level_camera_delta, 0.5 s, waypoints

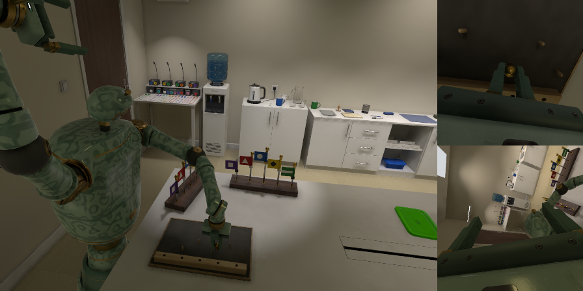R -344 7 684, 43 21 88, 39 84 -39, 110. L 19 843 865, 3 100 8, 98 -1 -22, 20. Base. Camera 901, 1 40 92, 100 -3 0

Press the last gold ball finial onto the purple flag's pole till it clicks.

R500500500 L573461683501560501480 B500500500
